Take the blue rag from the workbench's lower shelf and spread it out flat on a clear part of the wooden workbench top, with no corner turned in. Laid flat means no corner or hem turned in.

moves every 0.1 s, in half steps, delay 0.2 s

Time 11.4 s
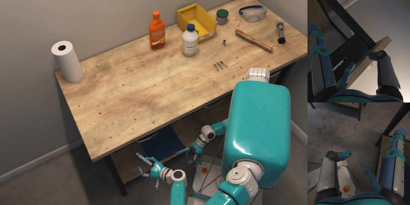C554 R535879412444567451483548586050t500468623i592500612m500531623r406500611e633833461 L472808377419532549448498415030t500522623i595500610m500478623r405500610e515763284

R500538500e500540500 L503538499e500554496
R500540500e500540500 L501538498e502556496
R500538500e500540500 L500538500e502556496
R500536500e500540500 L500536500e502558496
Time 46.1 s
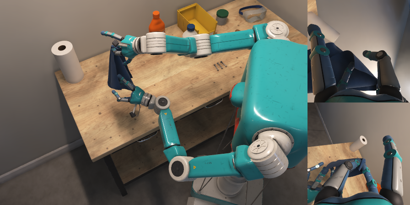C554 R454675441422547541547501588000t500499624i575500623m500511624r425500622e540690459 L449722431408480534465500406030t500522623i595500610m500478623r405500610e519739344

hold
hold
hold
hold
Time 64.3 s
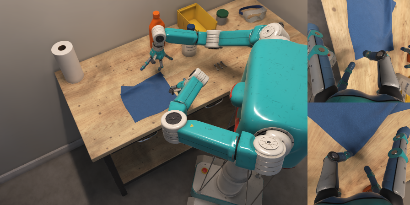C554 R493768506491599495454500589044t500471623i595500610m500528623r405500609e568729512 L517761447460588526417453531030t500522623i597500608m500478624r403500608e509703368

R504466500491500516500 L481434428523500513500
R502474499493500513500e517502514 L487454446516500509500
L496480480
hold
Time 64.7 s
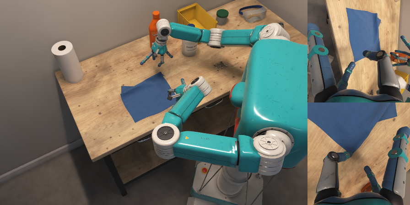C554 R493760506479597489454500589044t500471623i595500610m500528623r405500609e573731515 L512746433452579539422442522030t500522623i597500608m500478624r403500608e502697350

R503500501 L501498502
R504498498500498500500t500499500m500502500
R513498500505486504500t500492500m500508500 L495512516497504499500
R529500503510470510500 L488532545493510499500
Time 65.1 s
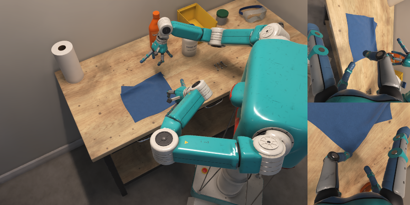C554 R493759506477596488454500589044t500471623i595500610m500528623r405500609e573730516 L512744431451577541423440520030t500522623i597500608m500478624r403500608e501696347

R536502503512460514500 L485542560489514497500
R533504502512456514500 L487542560487516498500
R528506501515456515500 L487542552490516499500
R523510501515458515500 L491542546490516499500
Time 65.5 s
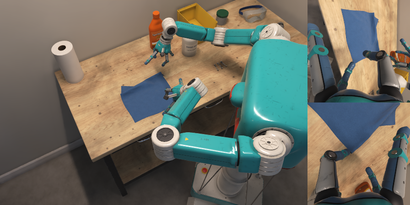C554 R497760506473595488438492578058t500464623i595500610m500535623r405500609e579733520 L509750438455580540423442528030t500522623i597500608m500478624r403500608e503698352

R521512500515458515500 L492542543489516497500
R516514500515458515500 L492540541489516497500
R513518500513458516500 L495540532490516499500
R511520499513458516500 L497540529490516499500
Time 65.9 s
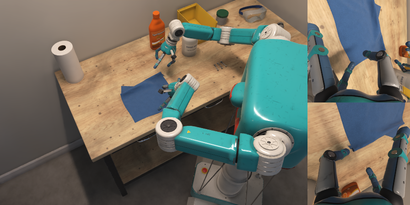C554 R502762507466593489418476552060t500463623i595500610m500536623r405500609e588735524 L506760449461584538427447542030t500522623i597500608m500478624r403500608e506701362

R505522497515458515500 L498540526489516497500
R504524498515458515500 L499540523489516497500
R502528499516458516500 L499538519490516499500
R501530497516460516500 L499536514490516499500
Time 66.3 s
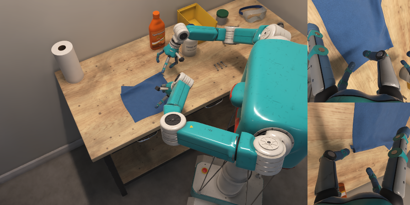C554 R504767506459590486410462521060t500463623i595500610m500536623r405500609e595736526 L505770456467588536431452555030t500522623i597500608m500478624r403500608e510704369

R498530496515460515500 L500536512490516499500
R496528497513462516500 L499534507492516498500
R497526499512468514500 L500528504492512498500
R499522498511476512500 L503522501493510499500
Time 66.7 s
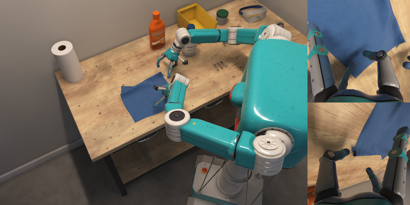C554 R504774506454587482414451488060t500463623i595500610m500536623r405500609e599737527 L505779460473591532438458567030t500522623i597500608m500478624r403500608e514708374

R499512498507484508500 L503514501
L502504499500502500500
Lm500498500
R502498499
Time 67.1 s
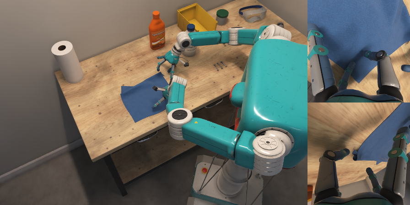C554 R503779505450584479422446468060t500463623i595500610m500536623r405500609e601738527 L505784460476593530443462573029t500522623i597500608m500480623r403500608e517710377

R502498499
R484502504 Lm500496501
R460506510
R455506504 Lm500496502
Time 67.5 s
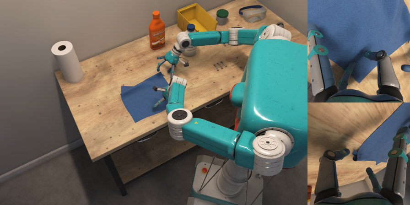C554 R503779505450584479423446468060t500463623i595500610m500536623r405500609e601738527 L505785460477593530443462573029t500522623i597500608m500480622r403500608e516710376

R467502493
R477498487 Lm500496502
R478496485 Lm500495502
R476496486
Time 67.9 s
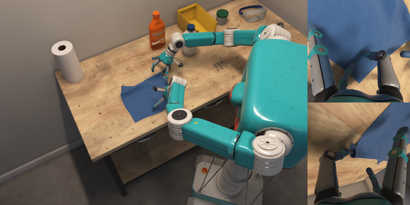C554 R494781506450584479423446468060t500463623i595500610m500536623r405500609e593738524 L505785460477593530443462573029t500522623i597500608m500480622r403500608e516710376

R479498486
R482496487
R482496487 Lm500494502
R488496491
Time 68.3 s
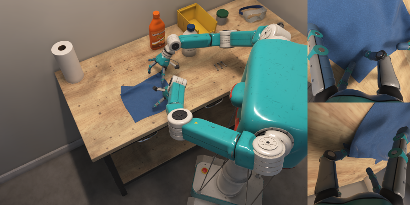C554 R489781503450584479423446468060t500463623i595500610m500536623r405500609e588738521 L505784460477593530443462573029t500522623i597500608m500480623r403500608e516710376

hold
R502496499
Lm500494502
Lm500493502
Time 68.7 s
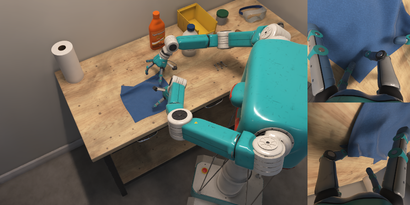C554 R487781501450584479423446468060t500463623i595500610m500536623r405500609e585737520 L505784460477593530443462573029t500522623i597500608m500479623r403500608e516710376

hold
R502498499
R507498492 Lm500493503
R509498484
R506498481
R497496479
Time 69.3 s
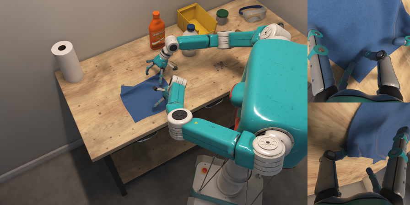C554 R487781500450584479423446468060t500463623i595500610m500536623r405500609e585738520 L505784460477592530443462573030t500522623i597500608m500479623r403500608e516710376

R489496481 Lm500492502
R484494484
R482496487
R483496489
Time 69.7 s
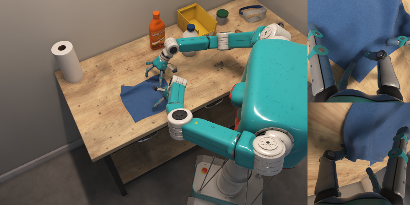C554 R486780496450584479423445468060t500463623i595500610m500536623r405500609e585738518 L505784460477592530443462573030t500522623i597500608m500479623r403500608e516710376

R491496491
Lm500492503
hold
hold
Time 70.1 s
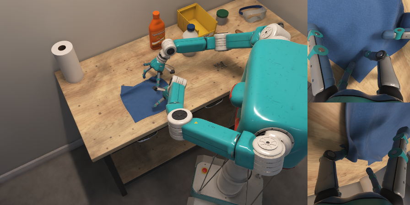C554 R483780494450584479423446468060t500463623i595500610m500536623r405500609e581738516 L505784460477592530443462573030t500522623i597500608m500479623r403500608e516710376

R500488513
R501482527
R501480536500506500500
R500482538500512500500 Lm500491502
R496486539501516502500
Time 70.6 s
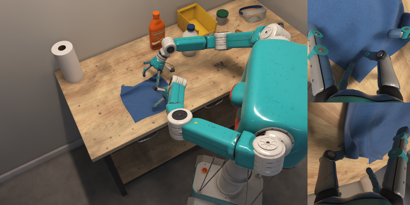C554 R483779497450584479423446468060t500463623i595500610m500536623r405500609e581737517 L505784460477592530443462573030t500522623i597500608m500479623r403500608e516710376

R492492541501518502500
R492498541500518500500
R491500537500518500500
R490504535500516500500
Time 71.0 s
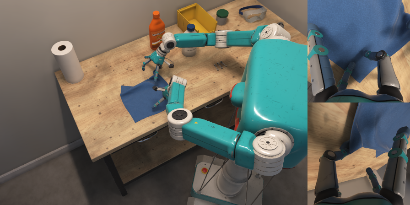C554 R482776505448584485420445476060t500463623i595500610m500536623r405500609e582735519 L505784460477592530443462573031t500522623i597500608m500478623r403500608e516710376

R489508531500514500500 Lm500492503
R488508529500510500500
R487506530500506500500
R487502530
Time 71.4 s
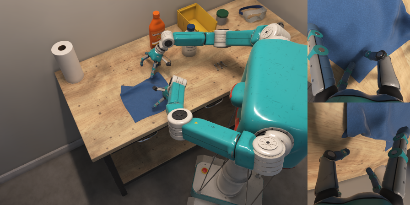C554 R479778513446584491417446486060t500463623i595500610m500536623r405500609e580734519 L505784460477592530443462573031t500522623i597500608m500478623r403500608e516710376

R487500526
R492498515
hold
hold
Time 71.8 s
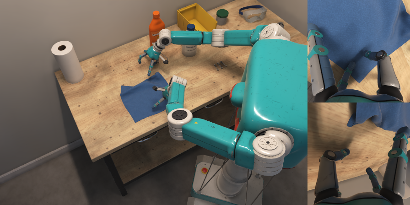C554 R476779520446584492417446489060t500463623i595500610m500536623r405500609e577732518 L505784460477592530443462573030t500522623i597500608m500478623r403500608e516710376

R503482496503498494500t500496500m500504500 L503502494
R502468492504492486500t500488500m500513500 L505502488
R502464483503490485500t500486500m500515500 L508502482
R505470477505492484500 L510502476m500491503
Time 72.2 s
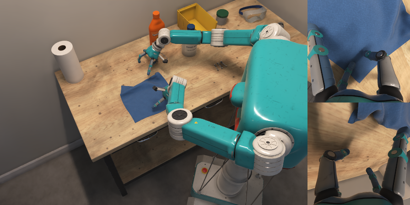C554 R476778520448585493416447488061t500463623i595500610m500537623r405500609e576731518 L505784460477592530443462573030t500522623i597500608m500478623r403500608e516710376

R509472470505492484500 L512502473
R509476463505490484500 L512502473
R511480458505490484500 L512502473
R511482453503490485500 L512502473
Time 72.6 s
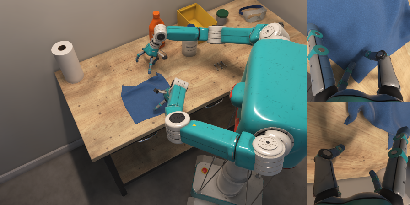C554 R477772516459591492411458480088t500449623i595500610m500551623r405500609e571726518 L507784456477592530443462573030t500522623i597500608m500479623r403500608e514710372

R514488451503490485500 L512502473
R515488448505490484500 L512502473e489496481
R519490447505490484500 L512502473e490496482
R520492444503492485500 L511502474m500490503e491496484
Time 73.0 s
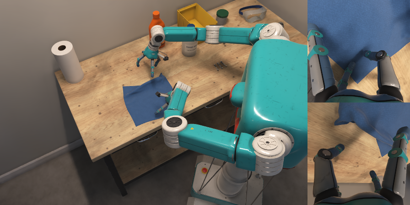C554 R480769506470595493409470472089t500449623i595500610m500551623r405500609e567724515 L509784450477592530443462573030t500522623i597500608m500479623r403500608e511709368

R521496447503492485500 L510502476e492498486
R522496449503490485500 L508502482e495504487
R515496469 L505502488e498504492
R506496490501498497500
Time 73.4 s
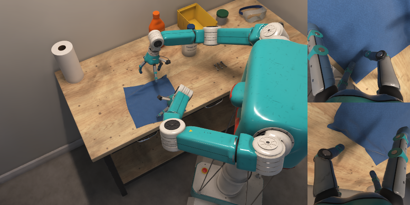C554 R484768494482598494408482465089t500449623i595500610m500551623r405500609e564723512 L511784445477592530443462573030t500522623i597500608m500479623r403500608e509708364

hold
hold
hold
hold
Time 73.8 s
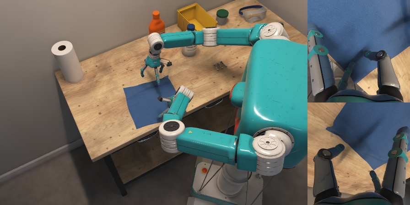C554 R486768491487599495409486462089t500449623i595500610m500551623r405500609e563723510 L511784444477592530443462573030t500522623i597500608m500479623r403500608e508708363

R499496498 Lm500489502
hold
hold
Lm500490503
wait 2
R510530506502504492500
R520564512506506485500 Lm500491503
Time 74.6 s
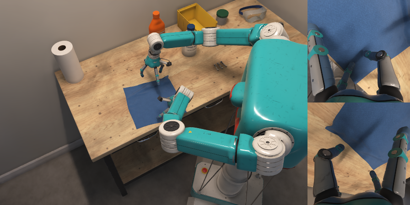C554 R486768490487599495409486462089t500449623i595500610m500551623r405500609e563723510 L511784444477592530443462573031t500522623i597500608m500478623r403500608e508708363

R526572515507506483500
R525558516508506485500
R516542509504504491500
R506528503
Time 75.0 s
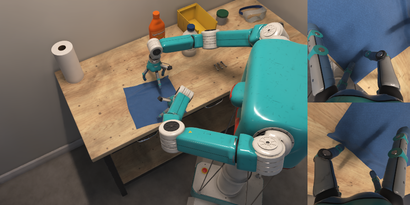C554 R489778493495600498406495465089t500449623i595500610m500551623r405500609e563726508 L511784444477592530443462573031t500522623i597500608m500478623r403500608e508708363

R503518501
R500510500 Lm500492503
R499504503
R499498507 L504500498
